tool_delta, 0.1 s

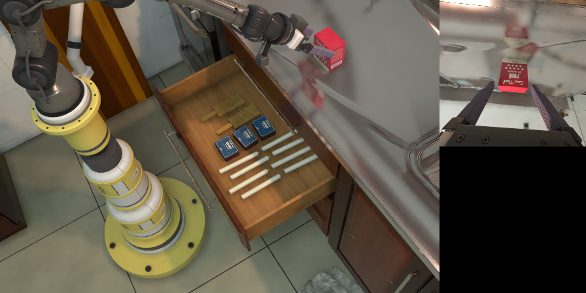R 122 852 794, 62 71 33, -48 0 88, 80. Camera 1268, -12 85 51, 99 15 0

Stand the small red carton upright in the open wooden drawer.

R497500526500500500500
